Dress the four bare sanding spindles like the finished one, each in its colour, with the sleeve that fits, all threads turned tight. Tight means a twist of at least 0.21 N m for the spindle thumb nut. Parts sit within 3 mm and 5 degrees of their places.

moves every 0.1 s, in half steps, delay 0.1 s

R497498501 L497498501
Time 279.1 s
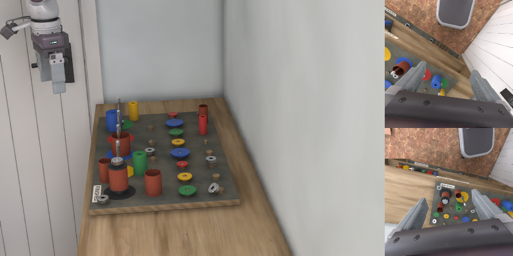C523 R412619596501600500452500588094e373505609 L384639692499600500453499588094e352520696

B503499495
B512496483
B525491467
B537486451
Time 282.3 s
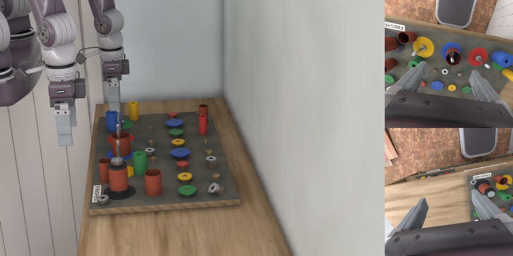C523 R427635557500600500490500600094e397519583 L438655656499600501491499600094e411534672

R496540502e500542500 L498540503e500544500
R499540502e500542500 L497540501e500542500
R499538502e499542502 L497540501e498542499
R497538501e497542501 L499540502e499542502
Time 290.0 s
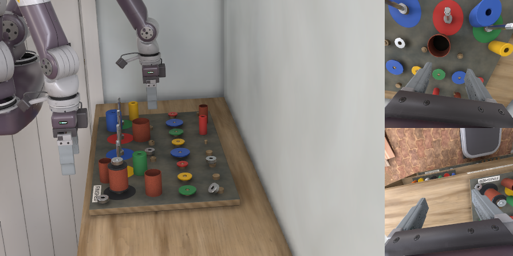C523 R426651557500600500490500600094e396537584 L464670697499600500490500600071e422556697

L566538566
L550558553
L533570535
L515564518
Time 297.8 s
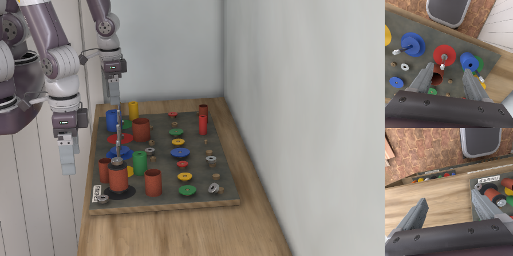C523 R426651557500600500490500600094e396537584 L432665693500600499473501596063e405543694

L483550573503488499500
L489558547502492501500
L496550523502494501500
L498532508
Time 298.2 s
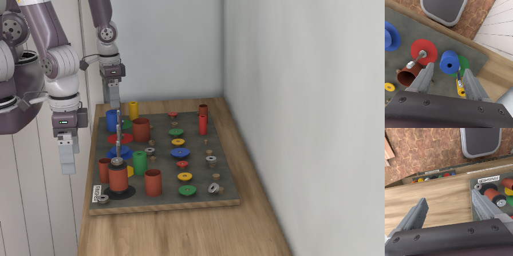C523 R426651557500600500490500600094e395537584 L430674706499600499466500594063e411548704

hold
L497500501501500498500
hold
hold
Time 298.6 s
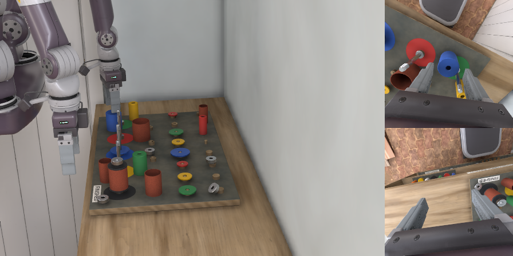C523 R426651557500600500490500600094e395537584 L429677707499600500465500594063e414551705

L497518501
L498538499
L498546499
L500542500
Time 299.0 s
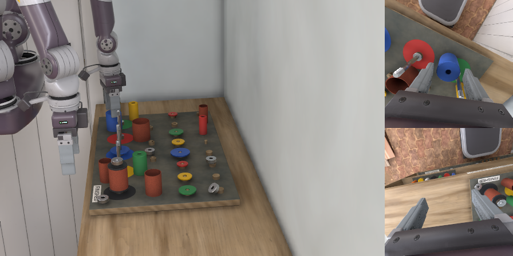C523 R426651557500600500490500600094e395537584 L429682706499600500465500594063e416555705

L497530501
Re501500498 L497516501e500518500
L497506501
L497500501
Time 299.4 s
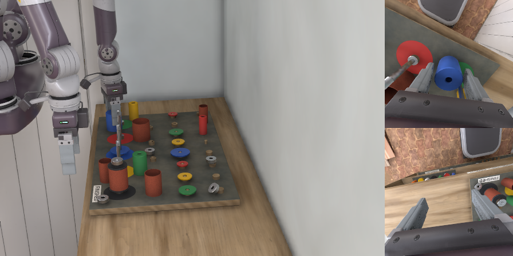C523 R426651557500600500490500600094e396537584 L429688706499600500465500594063e420561706

hold
L499498502500500500481
hold
hold
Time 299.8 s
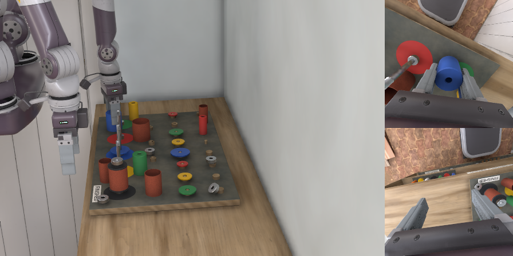C523 R426651557500600500490500600094e396537584 L430688706500600500465500594049e419561706

hold
L497496501500500500494
L497474501e481480496
L497448498e462458494
L498422492e443438487
L501406482
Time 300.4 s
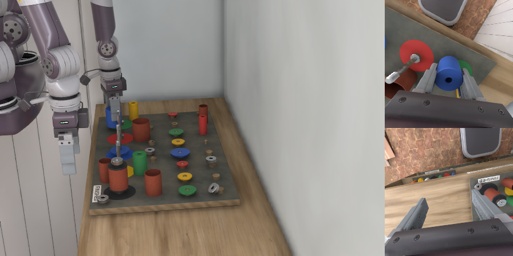C523 R427651557500600500490500600094e395537584 L430683706500600500465500594049e415557705

L505402468
L508412451
L513428434
L518446418
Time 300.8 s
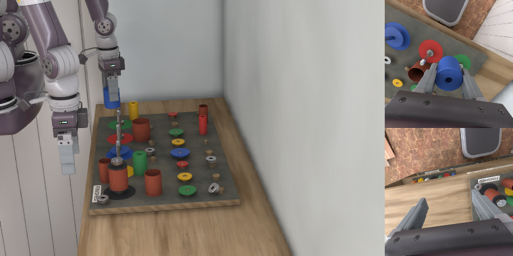C523 R426651557500600500490500600094e396537584 L430664700500600501465499594049e401543700

L519468404
L520484398
L521496396
L520504398
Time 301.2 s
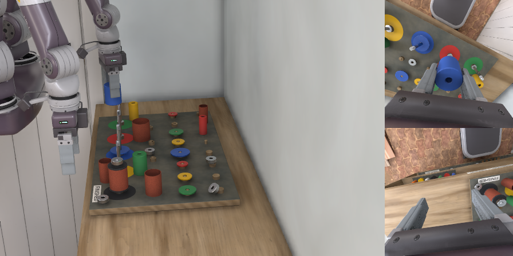C523 R426651557500600500490500600094e396537584 L434656681499600502465498594049e398540690

L517512408
L514518425
L509522449
L504522473
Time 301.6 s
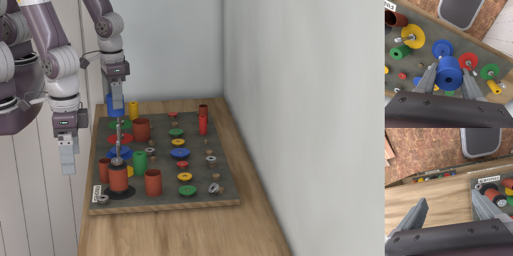C523 R426651557500600500490500600094e396537584 L438659663499600502465498594049e402544680

hold
L498504499
hold
L499498502
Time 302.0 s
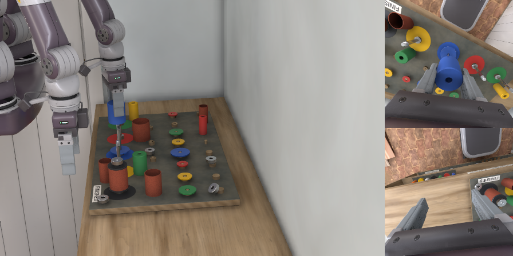C523 R427651557500600500490500600094e396537584 L439662659499600501465499594049e404547678

hold
hold
L499502502
L500506500
L500508500
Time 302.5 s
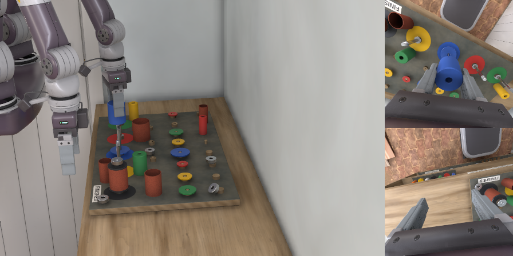C523 R426651557500600500490500600094e396537584 L439662659499600501465499594049e404547677

L499510502
L498510503
L498514503
L498528503
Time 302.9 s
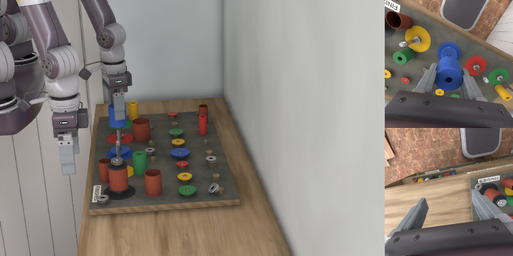C523 R426651557500600500490500600094e396537584 L439665659499600501465499594049e406549677

L497544501
L497552501498500499500
L499552502
L499550502
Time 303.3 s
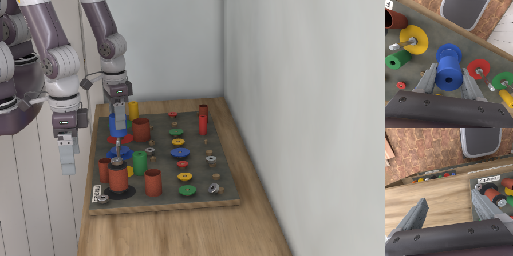C523 R426651557500600500490500600094e396537584 L439673659499600501465499594049e410554674

L499548502
L499534502
L499516502
L499504502
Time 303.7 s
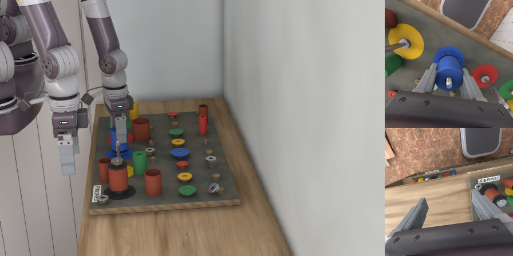C523 R426651557500600500490500600094e396537584 L439683659499600500465499594049e415561672

L499500502
hold
hold
L499500502500500500510
hold
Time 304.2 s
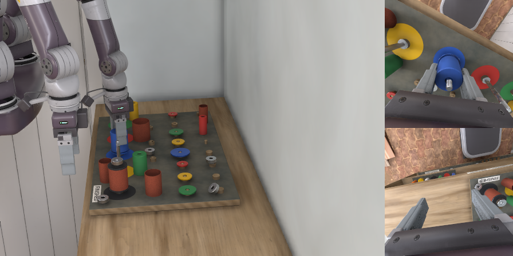C523 R426651557500600500490500600094e396537584 L439684659500600500465500594049e415562672

hold
hold
L496484502
L496456502
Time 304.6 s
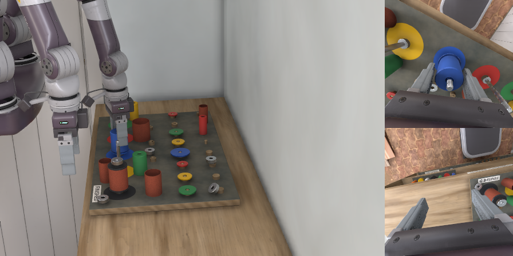C523 R426651557500600500490500600094e396537584 L439684659500600500465499594059e415562672

L499428506
L502410513
L514418536500500500509
L531446569
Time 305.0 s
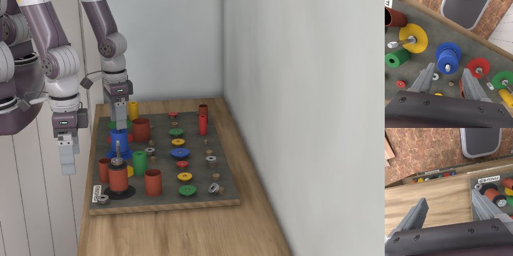C523 R426651557500600500490500600094e396537584 L440669660500600500465500594059e409553676

L542482594
L549504603
L541528589
L530550568
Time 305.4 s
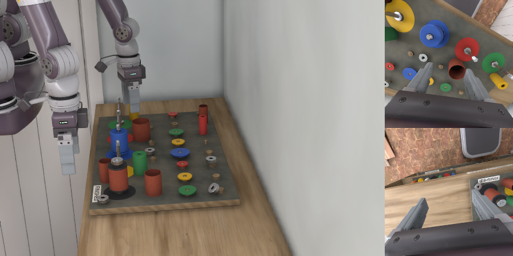C523 R426651557500600500490500600094e396537584 L449666678499600499465501594068e411550687

L518558545503500499500
L508548523
L502530508
hold
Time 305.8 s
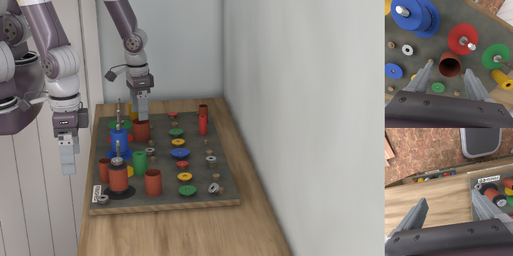C523 R427651557500600500490500600094e396537584 L453676686499600500465500594068e419557691

hold
hold
L498520503
L501540505
